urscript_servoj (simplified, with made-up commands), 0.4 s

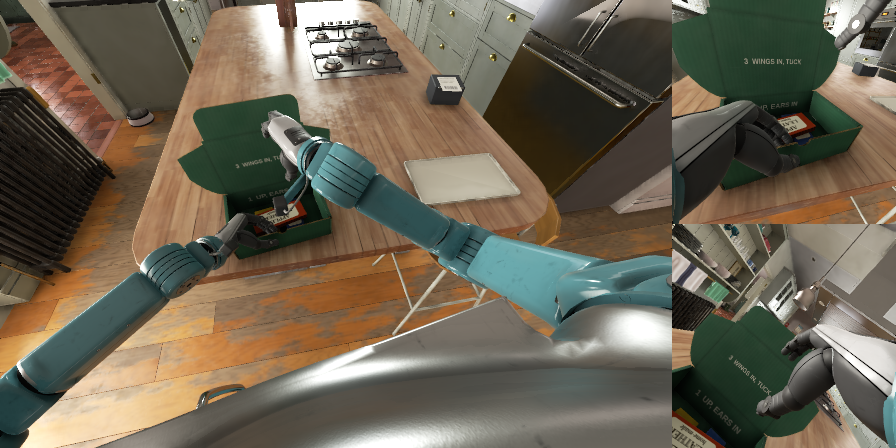R joints 36 18 -46 123 -7 -73 44, 514 -37 1155, 57 18 -80, 78 17 60, 80, tips 15 -1 124, 21 94 126, 4 94 125. L joints 32 37 -58 111 25 -41 82, 443 27 984, 0 -71 -71, -100 0 0, 19, tips 15 -30 125, 21 -64 125, 4 -64 125. Torso joints 429. Base. Head -18 55. Camera 102 -22 1475, 55 -18 -82, -31 -95 0
right: servoj([0.6354, 0.3165, -0.7989, 2.1519, -0.1245, -1.2668, 0.7730])
right: rq_move(43)
right: set_thumb([0.015, -0.001, 0.124])
right: set_index([0.021, 0.094, 0.126])
right: set_middle([0.004, 0.094, 0.125])
left: servoj([0.5549, 0.6453, -1.0149, 1.9342, 0.4304, -0.7116, 1.4356])
left: rq_move(204)
left: set_thumb([0.015, -0.030, 0.125])
left: set_index([0.021, -0.064, 0.125])
left: set_middle([0.004, -0.064, 0.125])
set_torso([0.429])
set_base([0.000, 0.000, 0.0000])
set_head([-0.3158, 0.9588])

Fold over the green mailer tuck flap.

right: servoj([0.6386, 0.2724, -0.7702, 1.9577, -0.4378, -0.9325, 0.9280])
right: rq_move(42)
right: set_thumb([0.015, 0.000, 0.124])
right: set_index([0.021, 0.095, 0.125])
left: servoj([0.5467, 0.6363, -1.0155, 1.9228, 0.4172, -0.7052, 1.4358])
left: rq_move(245)
left: set_thumb([0.015, -0.039, 0.125])
left: set_index([0.021, -0.057, 0.125])
left: set_middle([0.004, -0.056, 0.125])
